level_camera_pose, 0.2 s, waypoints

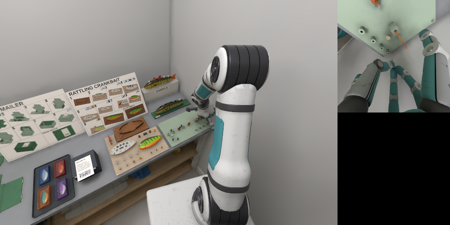R 253 725 595, 38 90 21, 79 -44 44, 6, tips 0 -11 147, 89 -29 145, 6 9 146, -7 9 147, -89 -29 145. Base. Camera 814, 0 76 65, 100 0 0
R563681399538590521579456544006t500500500i500500500m500500500r500500500l500500500 B500500500

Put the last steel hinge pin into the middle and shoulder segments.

R556679402538590520579457544000t500507496m496496497r504494496
